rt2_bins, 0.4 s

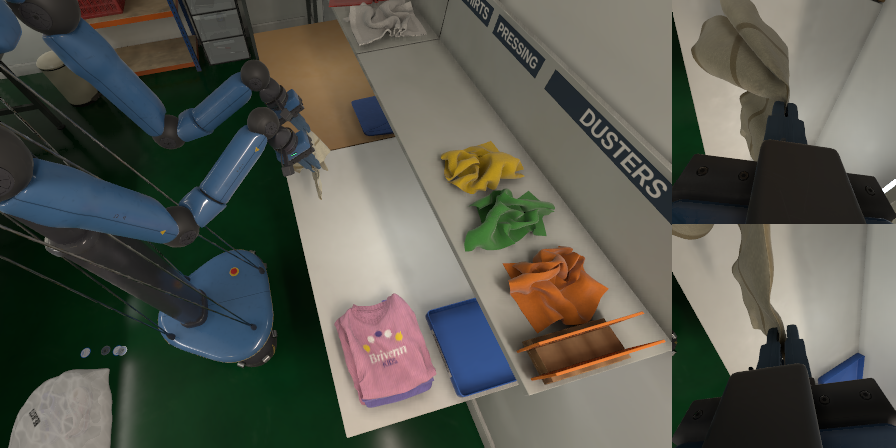R 552 33 268, 49 4 -87, 87 -1 49, 9. L 555 175 285, 49 -7 -87, 87 1 49, 2. Base. Camera 481 -612 1002, 10 50 -86, 97 -24 -3

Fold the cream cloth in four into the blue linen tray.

0 130 102 101 131 138 125 241 132 100 99 126 140 123 255 128 128 128
